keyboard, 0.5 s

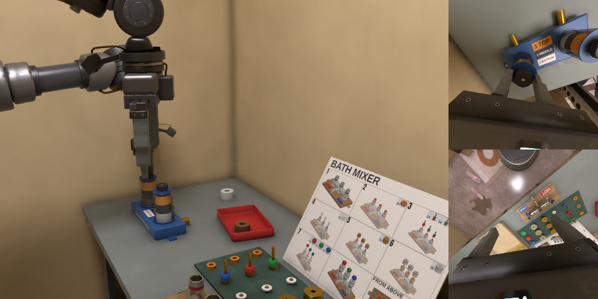R -126 197 716, 0 100 0, -3 0 100, 110. L -258 476 1426, 0 100 0, -17 0 -99, 42. Base. Camera 623, -1 27 96, 100 2 0

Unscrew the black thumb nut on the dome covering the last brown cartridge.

L> s1 e60
